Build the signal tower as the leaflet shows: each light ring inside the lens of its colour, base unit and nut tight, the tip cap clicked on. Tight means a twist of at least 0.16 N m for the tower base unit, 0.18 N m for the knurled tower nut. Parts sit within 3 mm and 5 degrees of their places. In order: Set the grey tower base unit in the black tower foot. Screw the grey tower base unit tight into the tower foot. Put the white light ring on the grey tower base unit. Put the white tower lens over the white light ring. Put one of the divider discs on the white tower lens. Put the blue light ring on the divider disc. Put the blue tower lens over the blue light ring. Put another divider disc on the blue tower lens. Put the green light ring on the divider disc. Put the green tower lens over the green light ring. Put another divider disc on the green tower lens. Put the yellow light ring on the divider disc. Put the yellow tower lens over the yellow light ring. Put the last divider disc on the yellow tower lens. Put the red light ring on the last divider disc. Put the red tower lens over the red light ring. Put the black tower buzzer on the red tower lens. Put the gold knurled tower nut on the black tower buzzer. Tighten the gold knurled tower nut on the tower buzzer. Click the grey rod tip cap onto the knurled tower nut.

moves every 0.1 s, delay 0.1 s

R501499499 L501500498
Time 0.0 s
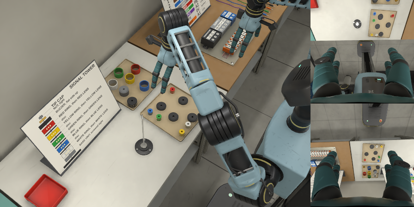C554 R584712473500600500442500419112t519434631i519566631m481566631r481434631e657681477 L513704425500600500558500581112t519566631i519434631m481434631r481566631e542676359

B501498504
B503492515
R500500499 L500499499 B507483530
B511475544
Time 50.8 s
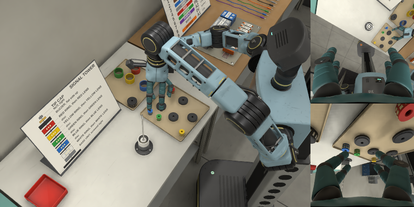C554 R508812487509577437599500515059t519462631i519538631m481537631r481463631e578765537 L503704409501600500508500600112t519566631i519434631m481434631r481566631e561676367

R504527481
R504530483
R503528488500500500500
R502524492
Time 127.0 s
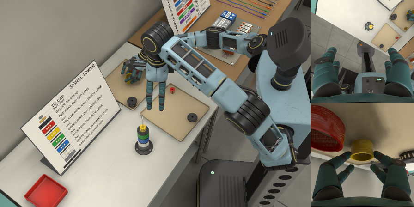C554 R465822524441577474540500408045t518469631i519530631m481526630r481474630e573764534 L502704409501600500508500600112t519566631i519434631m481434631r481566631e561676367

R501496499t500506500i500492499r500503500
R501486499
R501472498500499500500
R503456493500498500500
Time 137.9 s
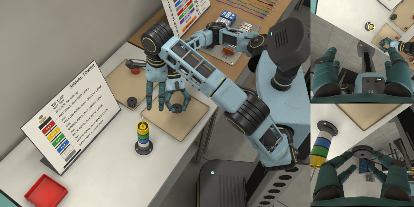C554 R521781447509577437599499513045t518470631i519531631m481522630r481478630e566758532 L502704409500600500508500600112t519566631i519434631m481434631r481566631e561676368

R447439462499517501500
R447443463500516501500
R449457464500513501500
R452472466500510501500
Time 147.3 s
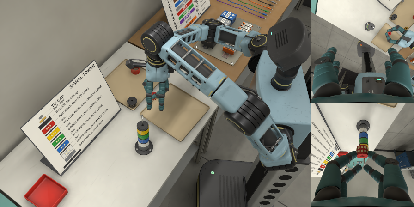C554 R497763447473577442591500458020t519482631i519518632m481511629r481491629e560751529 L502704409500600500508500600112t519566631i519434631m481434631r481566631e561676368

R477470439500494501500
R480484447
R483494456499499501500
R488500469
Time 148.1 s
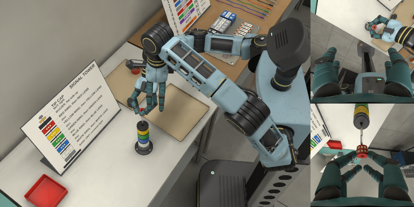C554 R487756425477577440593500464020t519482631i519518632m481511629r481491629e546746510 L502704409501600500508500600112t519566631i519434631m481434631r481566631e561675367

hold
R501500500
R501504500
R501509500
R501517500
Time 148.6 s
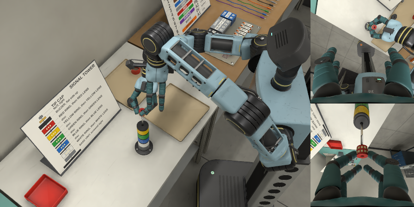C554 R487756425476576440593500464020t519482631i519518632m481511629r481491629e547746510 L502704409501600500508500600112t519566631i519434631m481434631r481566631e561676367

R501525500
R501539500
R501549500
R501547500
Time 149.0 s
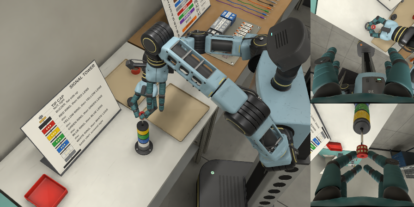C554 R487765425476576440593500463020t519482631i519518632m481511629r481491629e549752511 L503704409501600500508500600112t519566631i519434631m481434631r481566631e561676367

R502536500
R502521500
hold
R501503500
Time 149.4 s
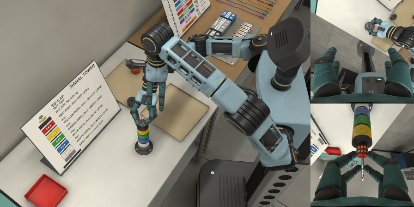C554 R487777425477576440593500464020t519482631i519518632m481511629r481491629e550756512 L502704409501600500508500600112t519566631i519434631m481434631r481566631e561676367

hold
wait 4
R501500501
hold
hold
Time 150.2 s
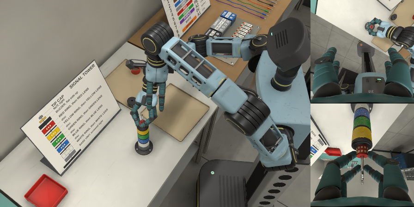C554 R487777425476576440593500463020t519482631i519518632m481511629r481491629e550756512 L502704409501600500508500600112t519566631i519434631m481434631r481566631e561676367

hold
R501499500t500504499i500493498
Rt500501500i500498499
Rt500499500i500501500m500501500r500499500
R502499502t500497500i500503500m500504500r500496500
R506499512t500495500i500505500m500506500r500494500
R510499524500501500500t500484499i500516499m500519501r500479501
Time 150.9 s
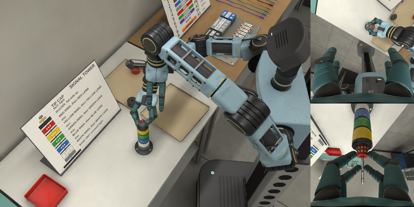C554 R488777426476576440593500463026t519479631i519521632m481514629r481488629e551756513 L502704409501600500508500600112t519566631i519434631m481434631r481566631e561676367

R514501538500502500500t500483500i500518500m500523502r500475502
R514504549500506500500i500513500m500520502
R509510561500514500500m500512501r500488501
R502516570500523500500r500494500
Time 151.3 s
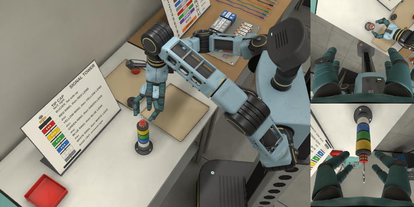C554 R491778440472576441591500458058t519463631i519537632m481535631r481465631e559757524 L503704409501600500508500600112t519566631i519434631m481434631r481566631e561676367

R496523577500532499500
R492527580500537499500
R490529582501540499500
R489528582501541500500
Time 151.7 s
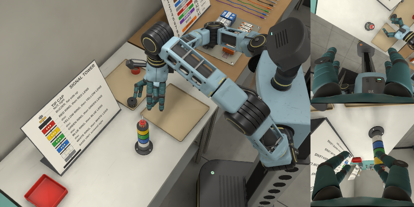C554 R489786466453576455569499427059t519462631i519538632m481537631r481462631e573757537 L503704409501600500508500600112t519566631i519434631m481434631r481566631e561676367

R488528582501542500500
R488529582501542500500e528495517
R489529583501542500500
R489529584501542500500
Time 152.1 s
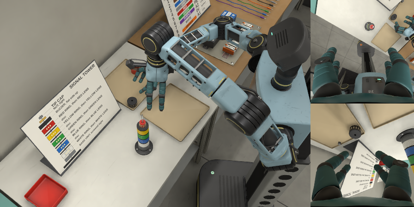C554 R484795493439577481529499404059t519462631i519538632m481537631r481462631e583756544 L503704409501600500508500600112t519566631i519434631m481434631r481566631e561676368

R489529583501542500500
R489529583501542500500
R490528582501541501500
R490527578501540501500
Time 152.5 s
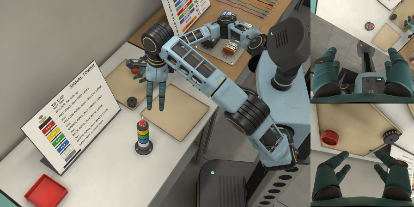C554 R480805520437577509485499401059t519462631i519538632m481538631r481462631e586757544 L503704409500600500508500600112t519566631i519434631m481434631r481566631e561676368

R493523566501534500500e490509492
R494517550501527500500
R497510530501517500500
R499504514
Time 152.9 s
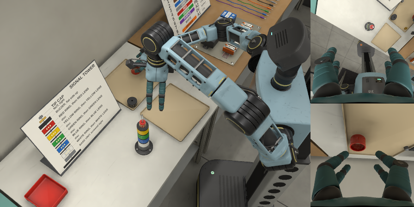C554 R478811539443577529454500411059t519462631i519538632m481538631r481462631e583760542 L502704409500600500508500600112t519566631i519434631m481434631r481566631e561676368

hold
hold
hold
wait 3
R501499498
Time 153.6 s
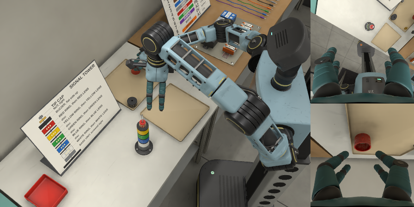C554 R478812540444577531451500413059t519462631i519538632m481538631r481462631e583760542 L503704409501600500508500600112t519566631i519434631m481434631r481566631e561676368

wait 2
R494504502
R488511506
R485518507
R487522506
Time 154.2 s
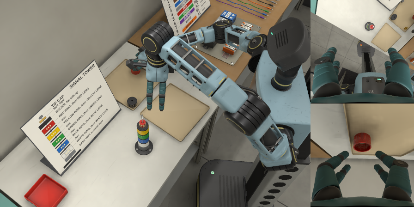C554 R475815542444577531451500413059t519462631i519538632m481538631r481462631e580762540 L503704409500600500508500600112t519566631i519434631m481434631r481566631e561676368

R492522503
R496519502
R499513500
hold
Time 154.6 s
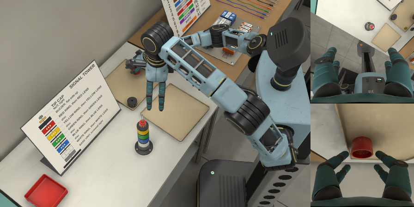C554 R473821543444577531451500413059t519462631i519538632m481538631r481462631e578764537 L503704409500600500508500600112t519566631i519434631m481434631r481566631e561676367

hold
hold
hold
Rt500506500i500494499m500494500r500506500
R501498500t500512500i500488499m500488500r500512500
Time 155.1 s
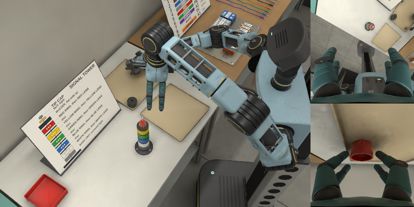C554 R473822543444577531451500413057t519463631i519537632m481537631r481463631e578765537 L502704409501600500508500600112t519566631i519434631m481434631r481566631e561676368

Rt500505500i500496500m500496500r500505500
Rt500504499i500493499m500493499r500507499
Rt500503499i500493499m500494499r500506499
Rt500505499i500491499m500493499r500507499
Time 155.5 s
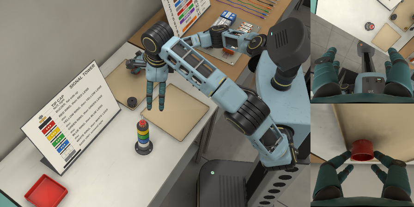C554 R473822543444577531451500413046t519469631i519531631m481528631r481472631e578765537 L503704409501600500508500600112t519566631i519434631m481434631r481566631e561676368

R501499499t500506499i500492499m500495499
R501497499
R501486499r500502500
R501472498500499500500i500492499m500499500
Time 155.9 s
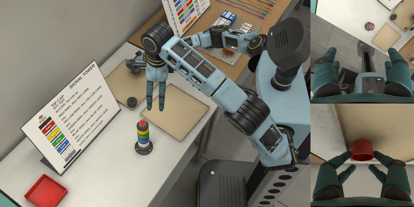C554 R473821543444577531451500413045t519470631i519531631m481523630r481477630e578764537 L502704409501600500508500600112t519566631i519434631m481434631r481566631e561676368

R502457492500496500500
R503447483500492500500
R505446464500483500500
R506449445500475500500e506482511
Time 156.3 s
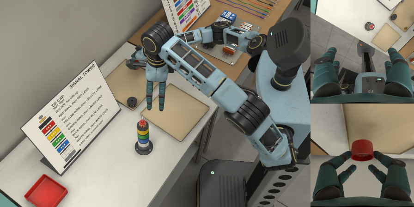C554 R473807539442577527458500409045t519470631i519531631m481523630r481477630e580760541 L503704409501600500508500600112t519566631i519434631m481434631r481566631e561676368

R508454430500468500500
R509457424500464500500
R510458421500462500500
R510458420500462500500
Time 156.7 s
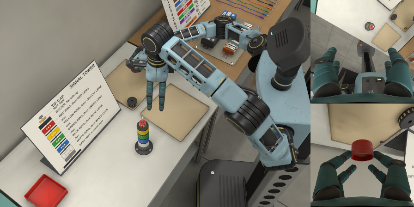C554 R475793516436577505493501400045t519470631i519531631m481523630r481478630e581755543 L503704409501600500508500600112t519566631i519434631m481434631r481566631e561676368

R510458420499462500500
R511459419499462500500
R511458419499462500500
R511458419500462500500
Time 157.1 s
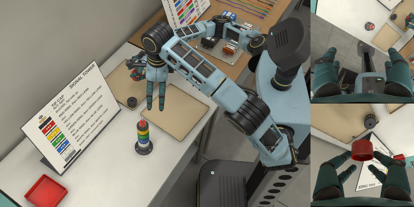C554 R478780491439577479533500406045t519470631i519531631m481523630r481478630e576754541 L503704409501600500508500600112t519566631i519434631m481434631r481566631e561676368

R511458420500462500500e464493477
R511458419499461500500e461490473
R512458420499461500500e458488467
R512458420499462500500e457488461
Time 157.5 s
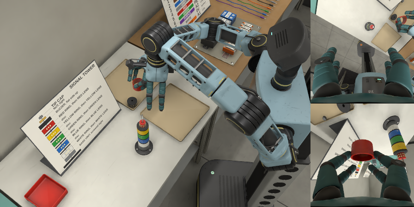C554 R481767465453577456568500427045t519470631i519531631m481523630r481478630e564751533 L503704409500600500508500600112t519566631i519434631m481434631r481566631e561676368

R512460421500464500500
R512464423500467500500
R511474430500475500500
R510484438499483501500
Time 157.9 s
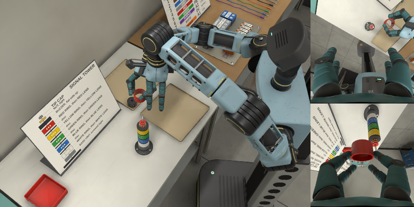C554 R485756441473577443590500457045t519470631i519531631m481523630r481478630e551747519 L502704409500600500508500600112t519566631i519434631m481434631r481566631e561676368

R508493449499491501500
R507499460
R505501474
hold
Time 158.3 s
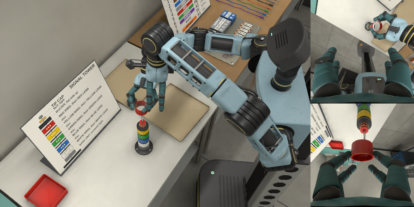C554 R487754426477577440593500464045t519470631i519531631m481523630r481478630e546745510 L503704409500600500508500600112t519566631i519434631m481434631r481566631e561676368

R502500495
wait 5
R501500501
hold
hold
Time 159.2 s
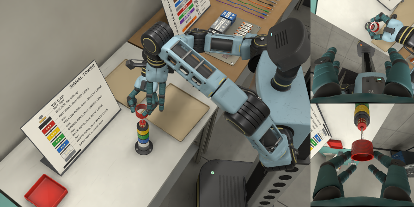C554 R487755425477576440593500464045t519470631i519531631m481523630r481478630e546746509 L502704409501600500508500600112t519566631i519434631m481434631r481566631e561676367

hold
R502503500
R502507500
R502511500
R501515500
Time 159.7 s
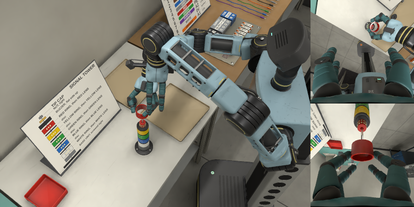C554 R487757425477576440593500464045t519470631i519531631m481523630r481478630e547747510 L502704409501600500508500600112t519566631i519434631m481434631r481566631e561676367

R501525500
R501535500
R501543500
R502544500
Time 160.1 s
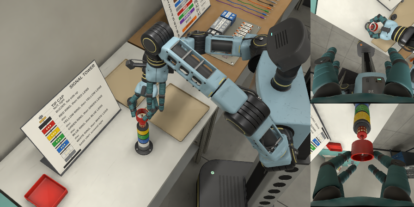C554 R487766425477576440593500464045t519470631i519531631m481523630r481478630e548751511 L502704409501600500508500600112t519566631i519434631m481434631r481566631e561676368

R502537500
R502526500
R501514500
R501506500
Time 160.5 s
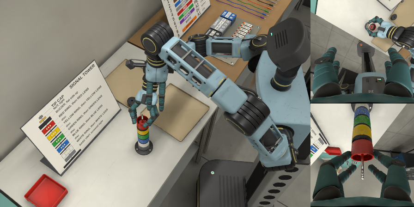C554 R487776425477576440593500464045t519470631i519531631m481523630r481478630e550756512 L502704409501600500508500600112t519566631i519434631m481434631r481566631e561676367

hold
hold
hold
Rt500502500i500495499
Rt500499500i500500501
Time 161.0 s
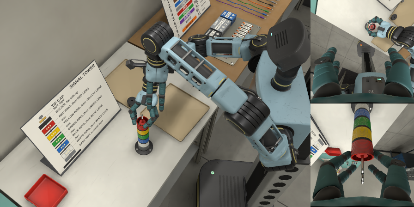C554 R487777425477576440593500464045t519470631i519531631m481523630r481478630e550756512 L502704409501600500508500600112t519566631i519434631m481434631r481566631e561676368

R502498500t500498500i500502500m500502500r500498500
R502498502t500496500i500504500m500505500r500495500
R506499512t500491500i500509500m500513501r500486501
R510500523t500493500i500507500m500513501r500487501
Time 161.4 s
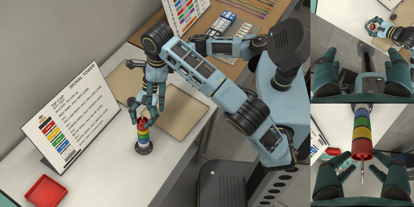C554 R488777426476576440593500464054t519465631i519535632m481527630r481473630e551756513 L502704409501600500508500600112t519566631i519434631m481434631r481566631e561676368

R513502537500502500500t500497500i500503500
R513506548500505500500r500495500
R505517557500514499500m500503500
R496529563500522499500
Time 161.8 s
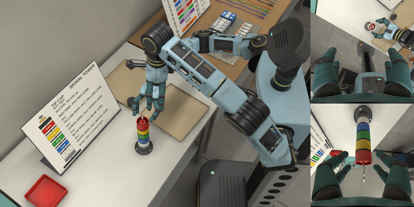C554 R491778440473576441591500459061t519462631i519538632m481537631r481463631e558757524 L503704409501600500508500600112t519566631i519434631m481434631r481566631e561676367

R487540566500530499500r500499500
R482545567500534500500
R480548567501536500500
R479549568501537500500
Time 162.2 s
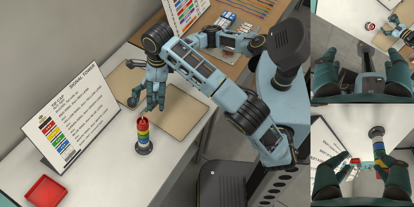C554 R485792461455576453571499430060t519462631i519538632m481538631r481462631e570760534 L503704409501600500508500600112t519566631i519434631m481434631r481566631e561676368

R480549567501537500500
R480546564501536500500
R484539554501530501500
R488529541501523501500
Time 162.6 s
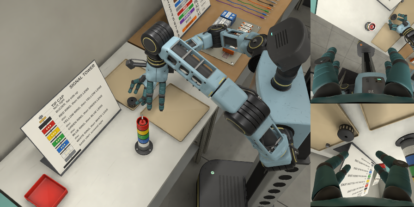C554 R478807482441577474540499408060t519462631i519538632m481538631r481462631e576764536 L503704409501600500508500600112t519566631i519434631m481434631r481566631e561676368

R493518525501514501500
hold
R499502503500503500500
hold
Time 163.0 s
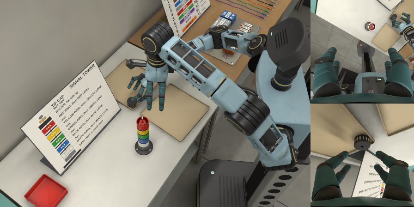C554 R476812489438577482528500404060t519462631i519538632m481538631r481462631e577765536 L503704409501600500508500600112t519566631i519434631m481434631r481566631e561676368

R501499499500501500500
hold
hold
hold
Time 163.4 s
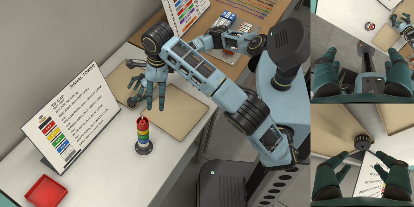C554 R476812489438577482528500404060t519462631i519538632m481538631r481462631e577765536 L503704409501600500508500600112t519566631i519434631m481434631r481566631e561676368

R493506497
R486513495
R483520494
R485523494
R491522496
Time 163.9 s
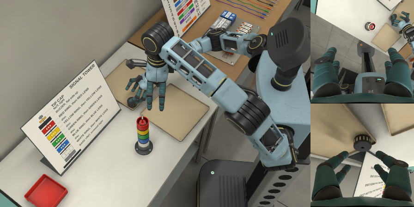C554 R472816488438577482528500404060t519462631i519538632m481538631r481462631e574768532 L502704409500600500508500600112t519566631i519434631m481434631r481566631e561676368

R495520497
R499513499
R500507499
hold
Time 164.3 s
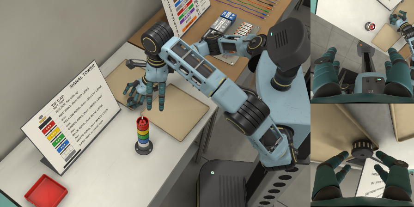C554 R470822487438577482528500404060t519462631i519538632m481538631r481462631e573770530 L503704409500600500508500600112t519566631i519434631m481434631r481566631e561676368

hold
hold
hold
Rt500512500i500489499m500488500r500512500
hold
